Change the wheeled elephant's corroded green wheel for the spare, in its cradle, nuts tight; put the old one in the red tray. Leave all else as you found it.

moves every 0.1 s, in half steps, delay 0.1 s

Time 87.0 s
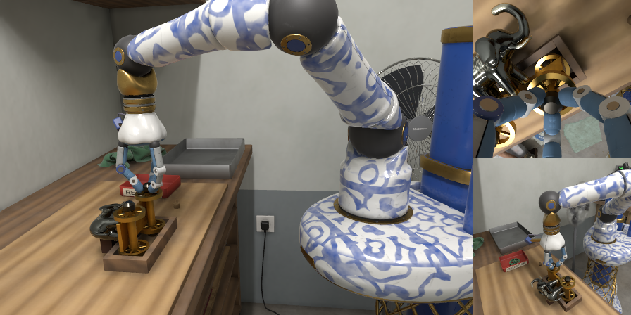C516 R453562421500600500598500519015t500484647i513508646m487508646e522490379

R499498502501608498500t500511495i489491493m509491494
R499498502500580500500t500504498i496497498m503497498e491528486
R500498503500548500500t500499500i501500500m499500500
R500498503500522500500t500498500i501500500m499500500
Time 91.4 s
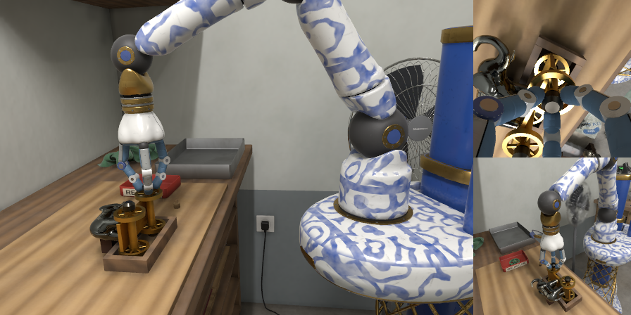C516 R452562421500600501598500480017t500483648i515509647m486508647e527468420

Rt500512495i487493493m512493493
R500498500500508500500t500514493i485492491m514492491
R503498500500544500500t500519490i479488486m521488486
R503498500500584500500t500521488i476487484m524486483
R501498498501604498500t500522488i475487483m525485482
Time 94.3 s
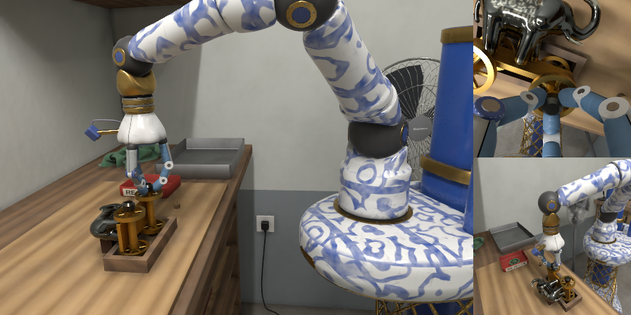C516 R453562421500600500538500592014t500485647i513508646m486507647e524483386

R502498501500554500500
R502498501500540500500
R502498501500538500500m526483480
R502498501500538500500e495516486
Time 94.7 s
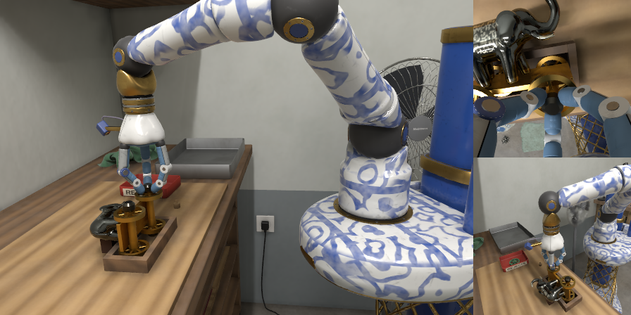C516 R453562421499600500576501565014t500486647i514508646m487509646e523486383

R502498501501536498500
R502498501501522498500m523480481
R500498503500508500500
hold
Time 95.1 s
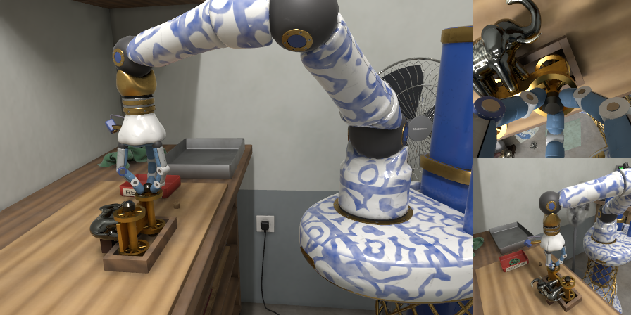C516 R453562421500600500589500546014t500485647i513509646m489510646e522489380

Rm521478481
R500498503500502500500t500524485i471486479m524477478
R500498503500510500500t500526484i469485477m526476475
R499496502500518500500i469484477m526476475
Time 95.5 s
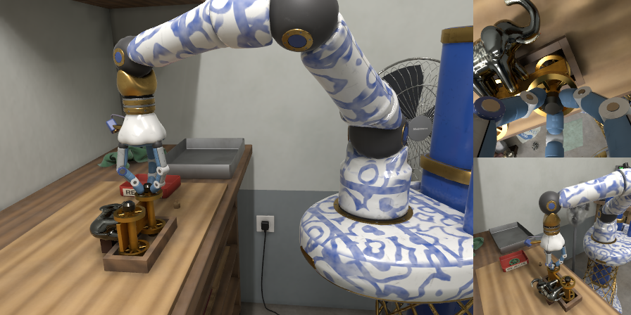C516 R453562421499600500590501544014t500485647i513509646m489510646e522489380

R499496502501522498500m526475475
R500498503500522500500
R500498503500514500500
hold
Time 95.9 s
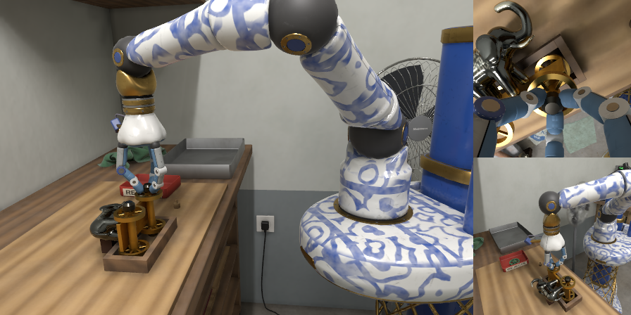C516 R453562421500600500595500531013t500485647i512509646m489510646e522490379

hold
R499496502500510500500
R499496502500518500500t500527483m525474475
R500498503500516500500
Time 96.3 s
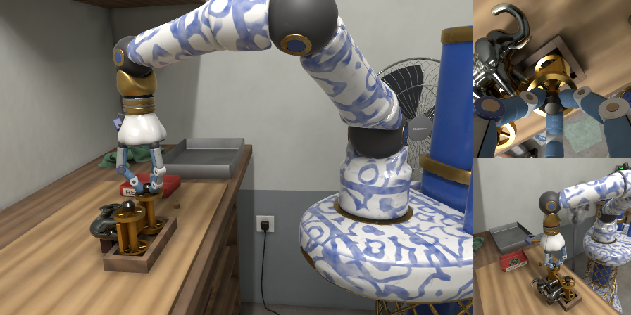C516 R453562421500600500596500527013t500485647i512509646m489510646e522490379

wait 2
Rt500521488i476489484m522480481
Rt500507497i491496496m507492496
Rt500499500i501500500m499500500
Rt500499500i501501500
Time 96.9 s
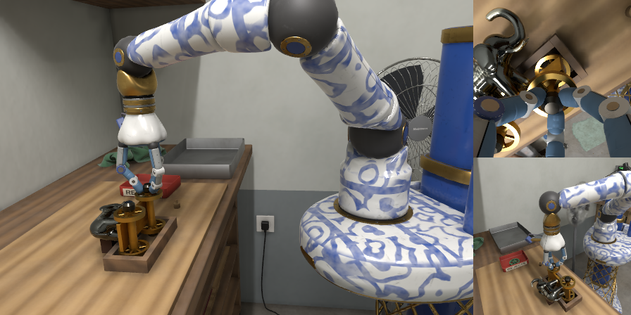C516 R453562421499600500598501520015t500484647i514508646m489511646e522490379

R499498502t500499500i501501500m498500500
Rt500499499i501501499m499500499
Rt500495499i504503500m495501499
Rt500490499i508504500m490502499
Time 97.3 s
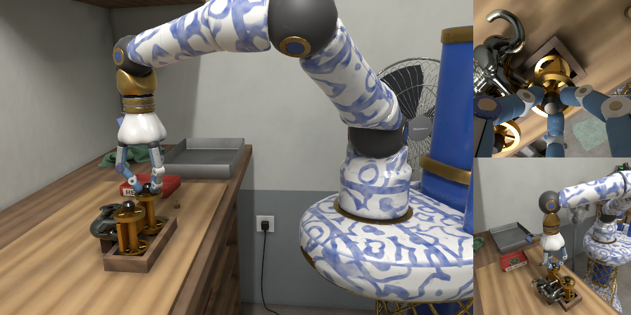C516 R453562421499600500598501520020t500482647i515509646m487512646e522490379

Rt500492500i507503501m489502500
Rt500496500m494501501
R500496500t500498500i503501500m497500501
R500482500t500495500i505503500m496502501
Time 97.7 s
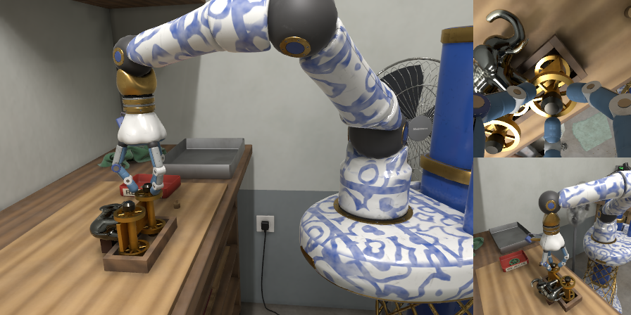C516 R453562421499600500598500520036t500474647i522512647m477514646e522491379

R503464500500498500500t500498500i503502500m498501500
R510446500500494507500t500493500i506504500m494503500e527476501
R517436501499490517500t500490500i510506500m490505500
R524438501501484526500t500485500i514508500m486508500
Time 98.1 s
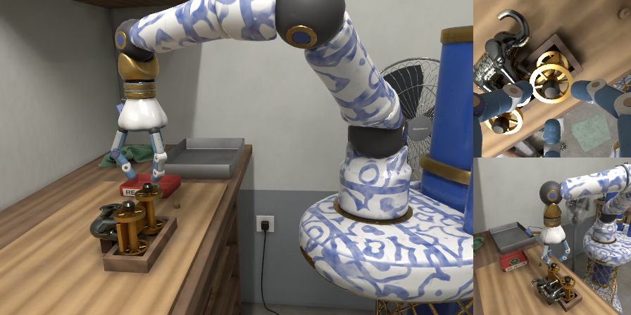C516 R454553421496600500597504523046t500468647i527515647m473516647e524488379

R529448502503480530500
R530454500503480530500t500493500
R533454500504480531500
R532456501505482529500
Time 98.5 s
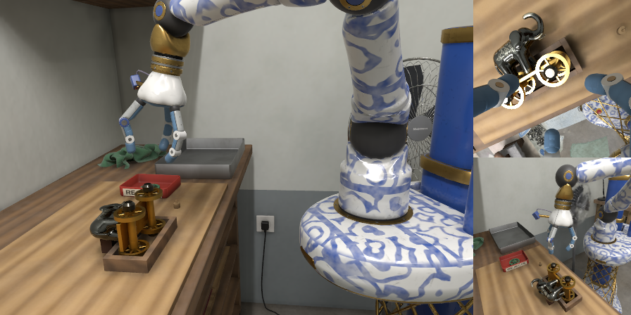C516 R460543422475597499590524536074t500455647i539522647m461523647e541477379

R529460502505484526500
R522468501504488521500
R514478501505490514500
hold
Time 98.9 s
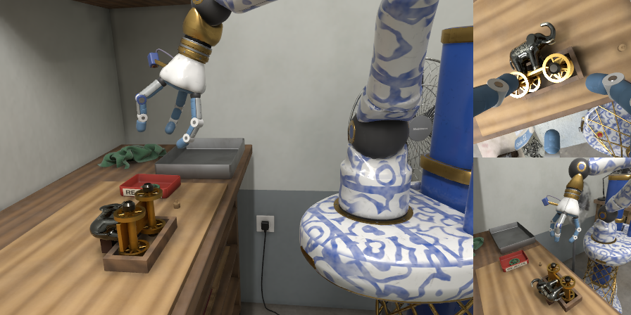C516 R465535422458591498580538546075t500455647i539523647m460523647e558472379

R500498500502498501500
R500500500
hold
hold
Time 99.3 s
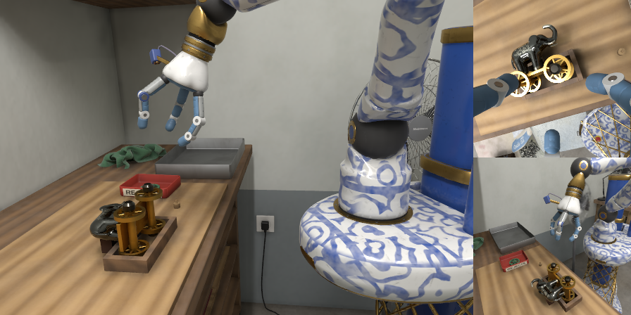C516 R465534422456590498578539548075t500455647i540523647m460523647e561472379

hold
hold
hold
hold
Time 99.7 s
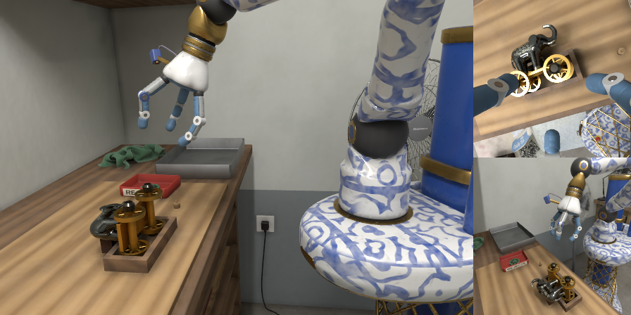C516 R465534422457590498578539548075t500455647i540523647m460523647e561472379

hold
hold
hold
hold
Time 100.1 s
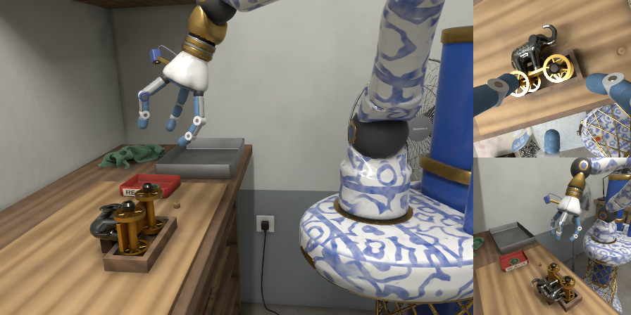C516 R465534422457590498578539548075t500455647i540523647m460523647e561472379

done
